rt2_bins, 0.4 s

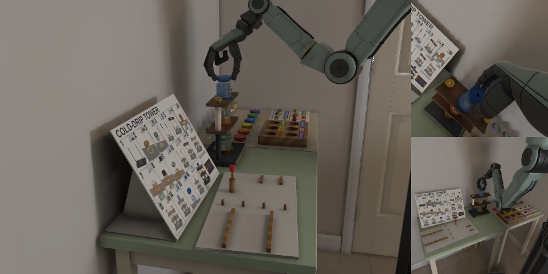R 498 -437 300, 0 0 -100, 91 -42 0, 46, tips 20 21 149, 31 86 150, 8 87 150, -13 52 67. Base. Camera 1053 879 529, -33 -89 -30, -94 35 -1

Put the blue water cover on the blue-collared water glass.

0 129 128 119 126 127 126 185 128 128 128 128 128 128 128 128 128 128 128 128 128 128 128
